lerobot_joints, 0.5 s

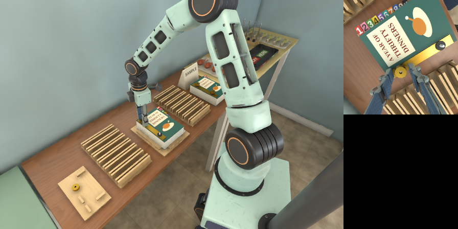R joints 42 35 23 108 -21 41 -57, 464 -186 90, 0 0 -100, -78 63 0, 40. Torso joints 431. Base. Camera 122 378 744, 24 -68 -69, -93 -36 2
{"j1.pos": 41.6, "j2.pos": 35.4, "j3.pos": 23.3, "j4.pos": 107.8, "j5.pos": -20.6, "j6.pos": 41.0, "j7.pos": -57.3, "grip.pos": 29, "t1.pos": 430.7, "forward.pos": 0.0, "left.pos": 0.0, "turn_left.pos": 0.0}

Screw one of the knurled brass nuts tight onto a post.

{"j1.pos": 53.8, "j2.pos": 39.4, "j3.pos": 39.3, "j4.pos": 108.4, "j5.pos": -35.1, "j6.pos": 44.7, "j7.pos": -109.9, "grip.pos": 29, "t1.pos": 430.3, "forward.pos": 0.0, "left.pos": -0.1, "turn_left.pos": 0.0}
